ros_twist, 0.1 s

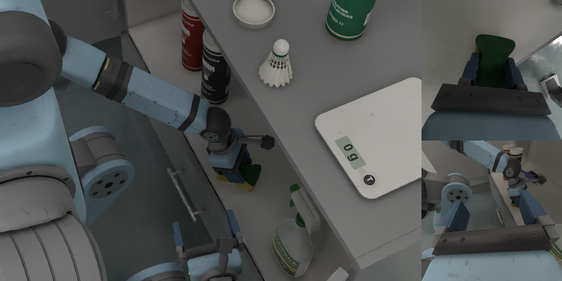R 339 -102 277, 23 97 -7, 97 -22 7, 94. L 524 70 70, 29 -30 -91, -73 -69 -1, 45. Camera 83 -531 1421, 26 44 -86, 89 -44 4

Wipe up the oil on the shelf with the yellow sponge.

right_twist: {linear: {x: 0.000, y: 0.000, z: 0.000}, angular: {x: 0.00, y: 0.00, z: 0.00}}
right_gripper: {position: 0.094}
left_twist: {linear: {x: -0.005, y: -0.006, z: 0.002}, angular: {x: 0.00, y: 0.00, z: 0.00}}
left_gripper: {position: 0.043}
